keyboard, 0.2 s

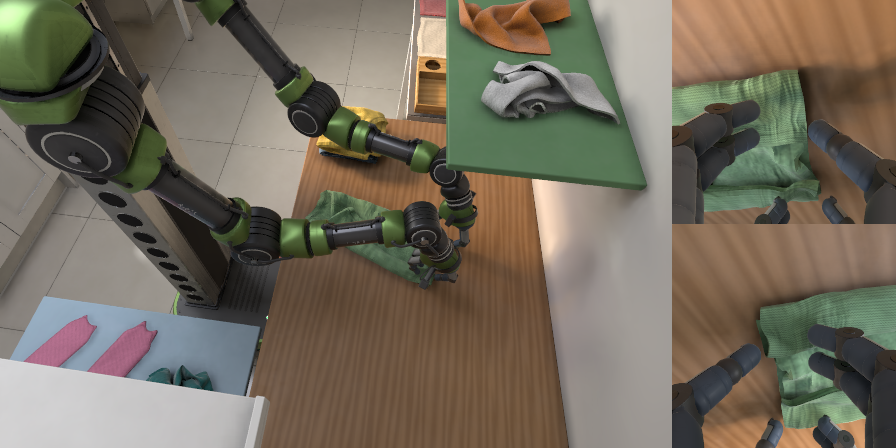R 235 922 412, -1 99 14, -87 -8 49, 34, tips 0 -26 145, 12 26 146, -12 25 146. L 282 923 509, -11 99 -6, 73 4 -68, 35, tips 0 27 146, 12 -26 147, -12 -25 147. Base. Camera 1766, 0 86 51, 100 0 0

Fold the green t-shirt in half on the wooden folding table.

R> f8 s2 L> d1 f7
